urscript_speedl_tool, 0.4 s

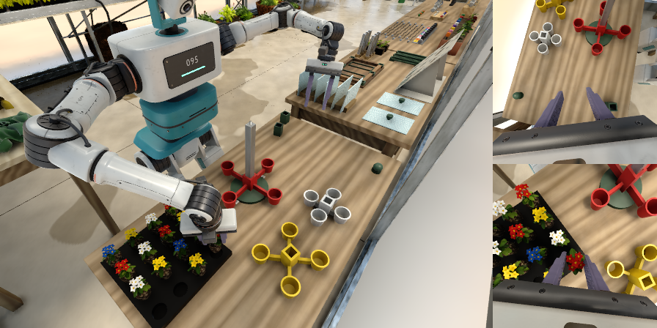R -91 651 366, -2 97 24, 100 0 9, 42. L 274 510 870, -12 94 -32, -94 0 34, 58. Base. Camera 749, 0 69 72, 100 0 0

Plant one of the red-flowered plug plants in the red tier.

speedl(in_tool([0.157, 0.116, -0.032, 0.05, -0.01, -0.24]), a=5) # right
rq_move(175) # right
speedl(in_tool([0.000, 0.000, 0.000, 0.00, 0.00, 0.00]), a=5) # left
rq_move(140) # left
set_base([0.000, 0.000, 0.000])
